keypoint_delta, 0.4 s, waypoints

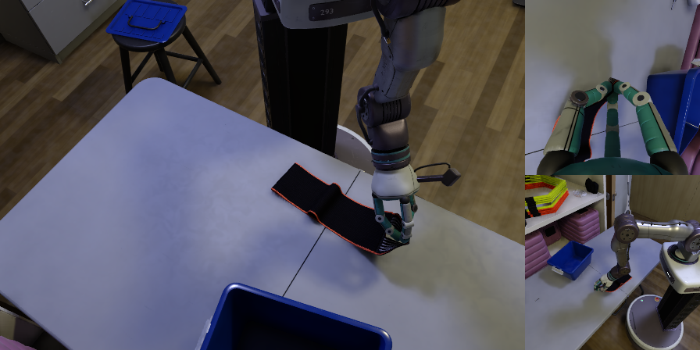R 181 709 311, 16 76 -62, -74 -32 -59, 0, tips 0 -8 124, 6 3 125, -5 3 124. Camera 799, -7 85 53, 100 8 0

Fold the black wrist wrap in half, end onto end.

R476480527496505504489501499t500511495i487492491m512493492
